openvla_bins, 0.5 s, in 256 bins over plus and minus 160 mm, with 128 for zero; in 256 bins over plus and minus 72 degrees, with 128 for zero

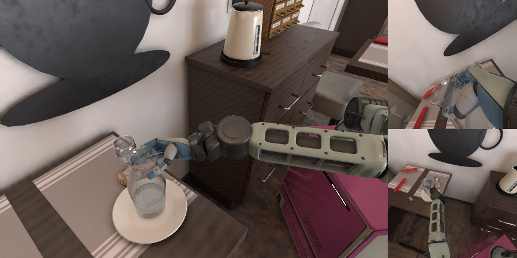R -113 83 522, -70 61 -37, -68 -41 61, 49, tips 6 11 104, 18 69 105, 4 75 105, -10 80 102, -22 83 89. Camera 585, 1 -77 -64

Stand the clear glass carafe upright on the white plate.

128 130 130 128 127 127 108 128 128 128 128 128 128 128 128 128 128 128 128 128 127 128
